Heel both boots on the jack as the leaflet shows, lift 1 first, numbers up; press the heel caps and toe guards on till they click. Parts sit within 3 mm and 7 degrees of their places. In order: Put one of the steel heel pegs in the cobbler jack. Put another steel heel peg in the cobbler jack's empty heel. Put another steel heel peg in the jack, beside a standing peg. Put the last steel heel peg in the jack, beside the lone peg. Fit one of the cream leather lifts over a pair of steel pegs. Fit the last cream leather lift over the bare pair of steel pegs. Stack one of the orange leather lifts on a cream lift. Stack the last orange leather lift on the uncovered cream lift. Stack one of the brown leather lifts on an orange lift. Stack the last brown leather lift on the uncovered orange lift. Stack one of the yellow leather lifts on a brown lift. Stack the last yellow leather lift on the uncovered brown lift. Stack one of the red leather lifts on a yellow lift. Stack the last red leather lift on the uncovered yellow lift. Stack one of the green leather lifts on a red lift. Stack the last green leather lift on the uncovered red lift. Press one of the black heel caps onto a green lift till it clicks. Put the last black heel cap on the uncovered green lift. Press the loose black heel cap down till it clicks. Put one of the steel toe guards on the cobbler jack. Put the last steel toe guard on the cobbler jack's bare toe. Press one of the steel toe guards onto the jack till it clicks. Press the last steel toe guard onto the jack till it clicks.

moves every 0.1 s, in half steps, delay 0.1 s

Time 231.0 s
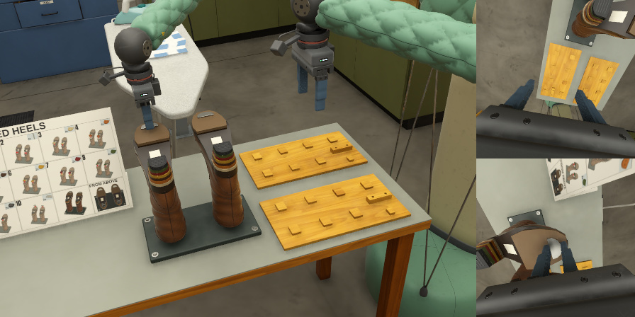C535 R435655520500600500471500596022e497576630 L536625486500600500471500596081e640585415

hold
hold
R502494499
R502490499
R502486499
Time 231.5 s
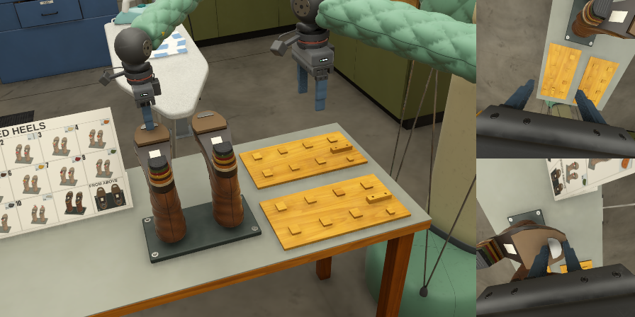C535 R435655520500600500471500596029e497576630 L536625486500600500471500596081e640585416

R502486499
R503488501
hold
hold
R504496499500500500484
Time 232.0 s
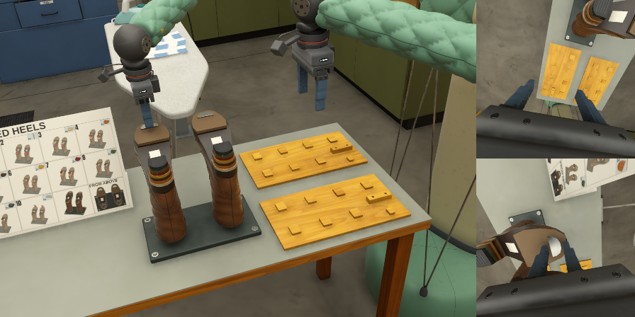C535 R434653520500600500471500596029e497575631 L536625486500600500471500596081e640585416

hold
hold
hold
hold
R504500501
R504506501
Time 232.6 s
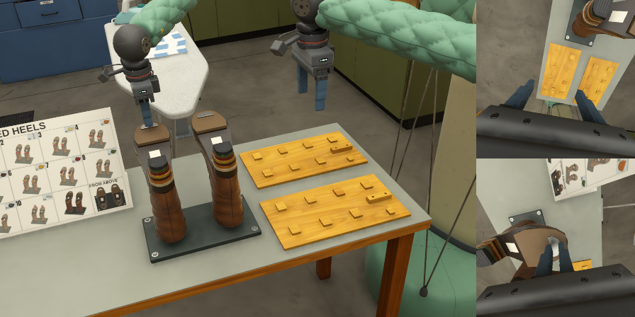C535 R434653520500600500471500596013e497575630 L536625486500600500471500596081e640585416

R502514499
R502516499
R504520501
R503522501
R502522499
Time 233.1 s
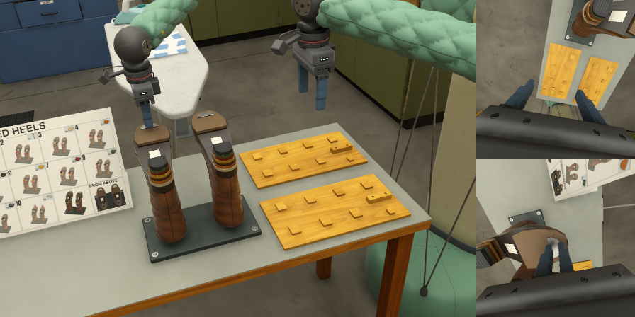C535 R434654520500600499471500596013e497576630 L536625486500600500471500596081e640585416

R502522499
hold
hold
R502514499
R503504501
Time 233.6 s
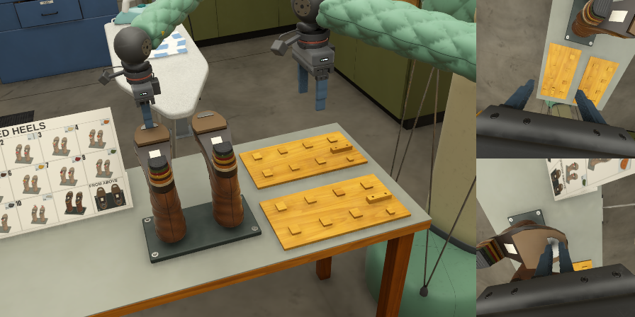C535 R434655520500600500471500596013e497576629 L536625486500600500471500596081e639585416

R502472506e498488490
R503436514
R504396539
R508384569501500502540
R505390596500500500540
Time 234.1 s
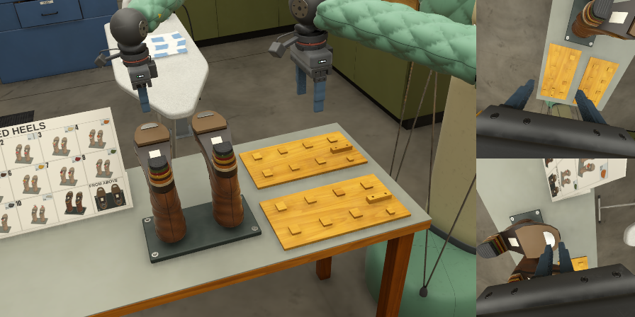C535 R434641526500600500471500596013e496570635 L535626486500600500471500596081e639584416

R502408610500500500540
R498446613500500500540
R498472611500500500526
R500492600501500497500
R501496580
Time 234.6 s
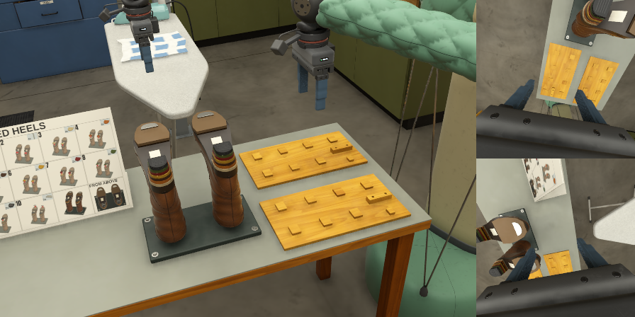C535 R434626554499600499471500596080e499562661 L536625486500600500471500596081e640584416

R503496550
R504494524
R505494507
hold
hold
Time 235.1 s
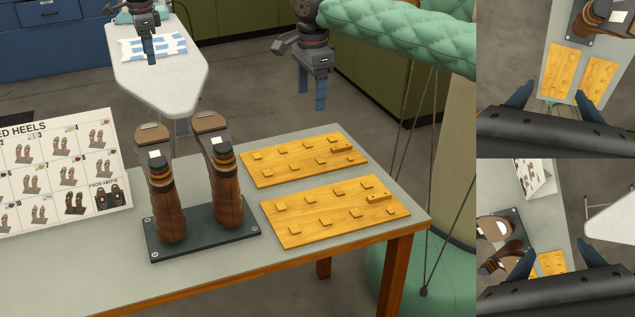C535 R434625563500600500471500596080e502562671 L536625486500600500471500596081e640584415

hold
hold
hold
hold
hold
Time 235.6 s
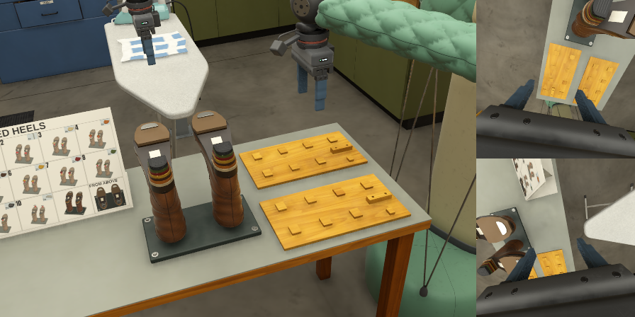C535 R433626563500600500471500596080e502562671 L535625486500600500471500596081e640584415

hold
hold
hold
hold
hold
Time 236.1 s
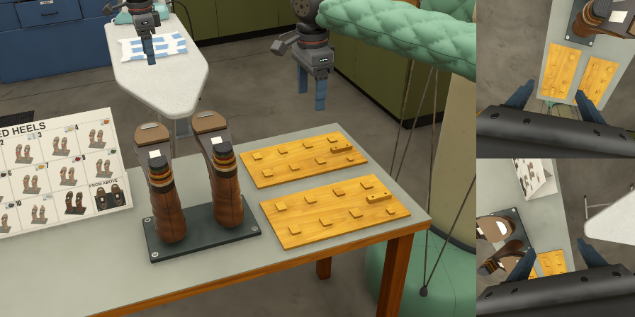C535 R433626563500600500471500596080e502562671 L536625486500600500471500596081e640584415

done
